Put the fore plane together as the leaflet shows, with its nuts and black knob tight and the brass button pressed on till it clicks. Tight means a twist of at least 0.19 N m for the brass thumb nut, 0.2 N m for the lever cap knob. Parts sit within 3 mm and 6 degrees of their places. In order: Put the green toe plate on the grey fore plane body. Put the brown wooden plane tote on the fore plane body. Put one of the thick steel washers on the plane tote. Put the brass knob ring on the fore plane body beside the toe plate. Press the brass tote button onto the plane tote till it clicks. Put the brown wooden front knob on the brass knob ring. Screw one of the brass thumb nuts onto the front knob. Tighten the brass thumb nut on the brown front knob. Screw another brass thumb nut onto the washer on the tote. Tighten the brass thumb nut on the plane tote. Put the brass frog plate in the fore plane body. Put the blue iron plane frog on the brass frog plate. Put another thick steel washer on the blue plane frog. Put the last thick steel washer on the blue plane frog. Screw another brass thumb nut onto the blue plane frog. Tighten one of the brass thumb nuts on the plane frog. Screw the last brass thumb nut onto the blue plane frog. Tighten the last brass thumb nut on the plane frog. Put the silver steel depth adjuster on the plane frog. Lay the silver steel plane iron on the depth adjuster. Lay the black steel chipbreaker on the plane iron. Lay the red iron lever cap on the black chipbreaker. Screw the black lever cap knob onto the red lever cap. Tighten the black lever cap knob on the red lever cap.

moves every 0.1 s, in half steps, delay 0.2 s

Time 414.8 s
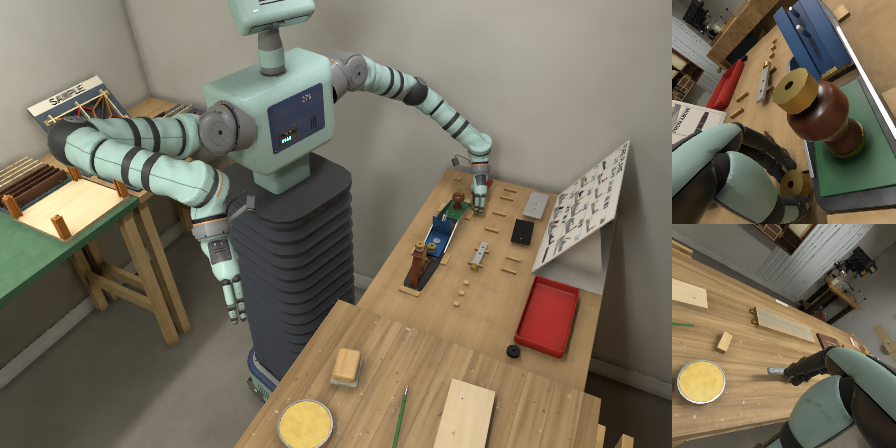C539 R449664404500600500528500404081t513490603i518589604m503590605e374612458 L609764591500600499498501600020t513477604i519442605m505445605e557678636

hold
L495490503t500486496
L495480503e505480512
L496478501
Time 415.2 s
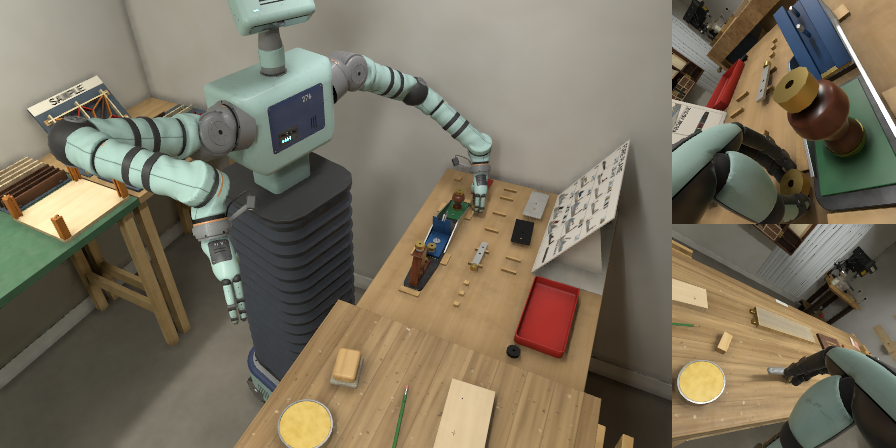C539 R449664404500600500528500404081t513490603i518589604m503590605e374612458 L609764591500600500498500600019t513476604i519443605m505446605e557677636

L498480499t500489497i500506499m500507498
L498488499t500491498i500504499m500506498
hold
L500496500
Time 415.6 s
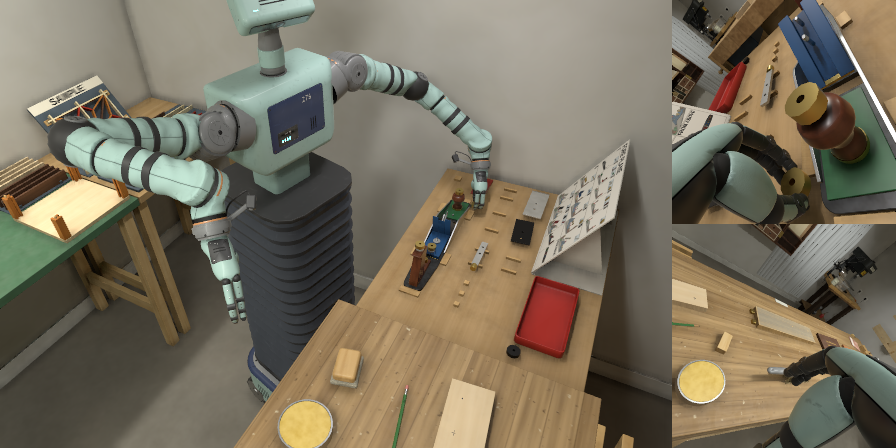C539 R449663404501600500528500404081t513490603i518589604m503590605e374612458 L609761591500600500498500600019t513476604i520444605m506446605e558674638

hold
hold
Le489514503
Le478530504
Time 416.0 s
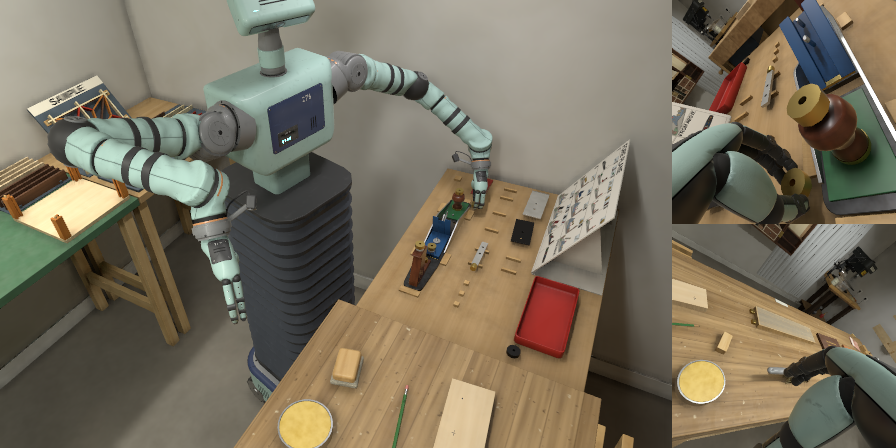C539 R449663404500600500528500404081t513490603i518589604m503590605e374612458 L609761591500600500498500600019t512477604i520444605m506446605e558674638

Le475538501
Le472540496
Le471542494
Lt502490497e472542490
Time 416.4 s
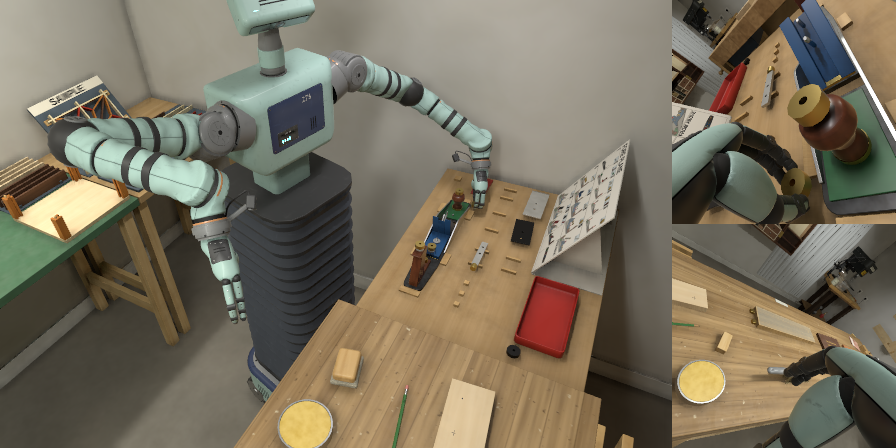C539 R449663404501600500528500404081t513490603i518589604m503590605e374612458 L609761591500600499498501600019t512477604i520444605m506446605e553682638

Le473542484
Lt502489497
hold
Lt500490497
